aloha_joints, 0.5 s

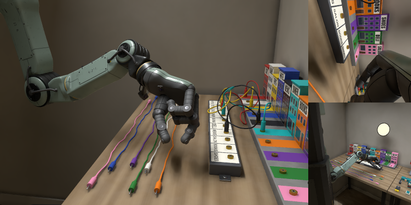R joints 53 8 109 -32 -61 -28, 323 -546 92, -46 -63 -62, 76 -65 10, 9, tips 19 36 148, 21 76 150, 8 53 89, -13 48 80. Torso joints 541. Base. Camera 12 -1022 330, 46 84 -28, 88 -48 -1
[0.928, 0.132, 1.909, -0.564, -1.064, -0.486, 0.08, 0.019, 0.036, 0.148, 0.021, 0.076, 0.150, 0.008, 0.053, 0.089, -0.013, 0.048, 0.080, 0.541, 0.000, 0.000, 0.000]

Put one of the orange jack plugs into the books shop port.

[1.047, 0.063, 1.813, -0.580, -0.818, -0.553, 0.08, 0.019, 0.036, 0.148, 0.021, 0.077, 0.150, 0.008, 0.053, 0.089, -0.013, 0.048, 0.080, 0.541, 0.000, 0.000, 0.000]
